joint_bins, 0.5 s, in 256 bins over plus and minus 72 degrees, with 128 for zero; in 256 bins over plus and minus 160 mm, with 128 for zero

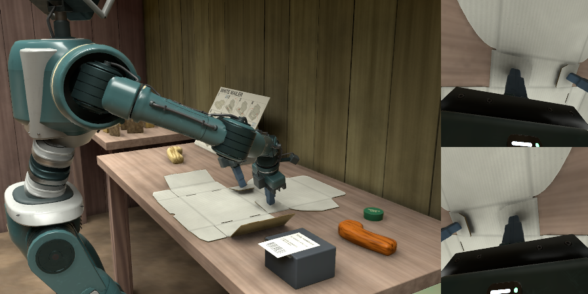R joints 65 25 -87 68 71 -53 45, 586 -95 24, 27 26 -93, 4 -96 -26, 0. L joints 67 22 -90 66 74 -52 42, 588 79 27, 26 -27 -93, -10 -96 25, 0. Torso joints 428. Base. Camera -193 -1217 543, 46 85 -25, 88 -48 -1

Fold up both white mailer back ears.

128 127 128 126 128 128 128 0 127 127 128 126 128 129 127 0 128 128 128 128
